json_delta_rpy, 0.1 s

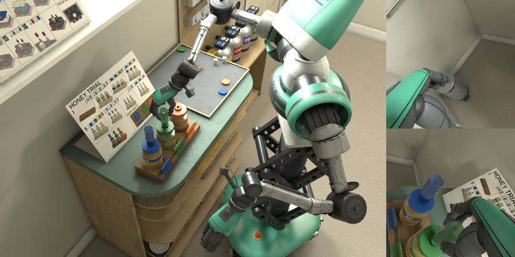R 521 -33 1015, 1 2 -100, 97 23 1, 25, tips 13 25 124, 25 64 126, 3 66 124, -10 43 56, -22 42 51. L 348 455 970, 0 1 -100, -82 -57 0, 96, tips 15 12 123, 21 -106 124, 4 -106 125, -12 -107 122, -28 -104 102. Base. Camera 448 1001 2083, -3 -67 -74, -100 5 -1

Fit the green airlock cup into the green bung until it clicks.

{"right": {"position": {"x": -0.8, "y": 0.0, "z": 4.9}, "grip": 0.12}}
